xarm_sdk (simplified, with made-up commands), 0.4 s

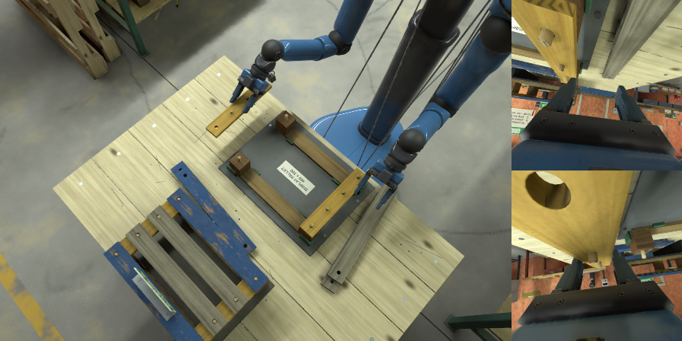R 583 -311 120, 75 3 -66, -4 100 0, 53. L 538 244 139, 76 8 -65, -10 99 0, 72. Base. Camera 1083 278 1328, -27 -28 -92, -71 70 0
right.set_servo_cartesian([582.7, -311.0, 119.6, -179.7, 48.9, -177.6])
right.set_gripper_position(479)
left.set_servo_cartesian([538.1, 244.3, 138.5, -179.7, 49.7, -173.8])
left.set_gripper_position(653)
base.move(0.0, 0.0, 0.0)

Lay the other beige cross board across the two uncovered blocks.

right.set_servo_cartesian([595.8, -225.1, 144.6, -180.0, 49.1, -178.9])
right.set_gripper_position(391)
left.set_servo_cartesian([577.3, 299.2, 95.6, -179.9, 49.4, -170.5])
base.move(0.0, 0.1, 0.0)
